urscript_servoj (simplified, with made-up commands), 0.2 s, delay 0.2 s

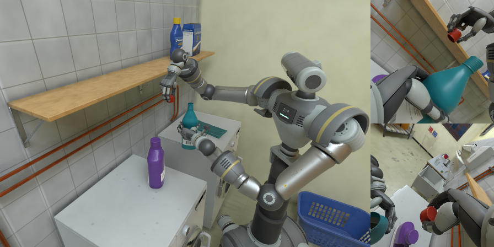R joints 68 54 -24 95 84 -101 -9, 524 -315 542, 0 -1 -100, 76 65 0, 28, tips 13 18 104, 20 58 105, 5 59 105, -8 36 47, -19 35 43. L joints 41 1 -59 90 -105 23 -124, 433 -288 400, -44 -90 2, -90 44 1, 78, tips 11 10 103, 16 -82 106, 2 -79 106, -12 -79 103, -24 -78 91. Torso joints 420. Camera 788 597 910, -31 -83 -47, -94 34 3
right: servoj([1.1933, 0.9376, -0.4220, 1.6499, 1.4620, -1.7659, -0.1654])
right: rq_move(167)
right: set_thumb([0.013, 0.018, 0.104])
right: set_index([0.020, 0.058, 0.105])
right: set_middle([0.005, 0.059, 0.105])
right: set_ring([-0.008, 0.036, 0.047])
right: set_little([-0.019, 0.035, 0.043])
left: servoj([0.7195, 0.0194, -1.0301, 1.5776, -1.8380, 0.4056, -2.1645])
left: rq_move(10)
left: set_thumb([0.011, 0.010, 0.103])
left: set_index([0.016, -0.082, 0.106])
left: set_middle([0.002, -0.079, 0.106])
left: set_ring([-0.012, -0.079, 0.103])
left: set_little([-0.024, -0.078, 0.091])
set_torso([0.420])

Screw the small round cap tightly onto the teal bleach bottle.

right: servoj([1.2154, 1.1366, -0.4516, 1.6090, 1.7951, -1.8064, -0.4763])
right: rq_move(214)
right: set_thumb([0.013, 0.027, 0.103])
right: set_index([0.019, 0.054, 0.104])
right: set_middle([0.005, 0.054, 0.104])
right: set_little([-0.018, 0.035, 0.043])
left: servoj([0.8112, -0.1524, -1.1760, 1.4040, -2.0676, 0.2632, -1.9046])
left: rq_move(57)
left: set_thumb([0.014, -0.036, 0.103])
left: set_index([0.017, -0.063, 0.107])
left: set_middle([0.003, -0.069, 0.105])
left: set_ring([-0.010, -0.072, 0.103])
left: set_little([-0.024, -0.077, 0.092])
set_torso([0.419])
